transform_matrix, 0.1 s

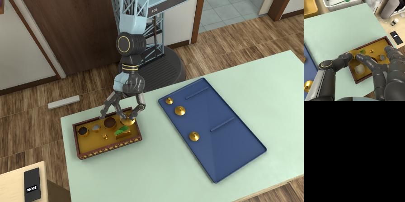R 659 -501 164, 46 -43 -78, -66 -75 3, 7, tips 0 -17 175, 30 95 176, 0 14 177, -30 103 173. Camera 1081 -630 948, -46 26 -85, 54 84 -3
matrix: 0.598 -0.656 0.459 0.659 -0.498 -0.754 -0.428 -0.501 0.627 0.027 -0.778 0.164; gripper: 0.007; thumb: 0.000 -0.017 0.175; index: 0.030 0.095 0.176; middle: 0.000 0.014 0.177; ring: -0.030 0.103 0.173

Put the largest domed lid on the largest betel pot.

matrix: 0.567 -0.701 0.432 0.617 -0.534 -0.712 -0.455 -0.540 0.627 0.027 -0.778 0.160; gripper: 0.000; thumb: 0.000 -0.007 0.172; middle: 0.000 -0.002 0.171; ring: -0.030 0.101 0.174
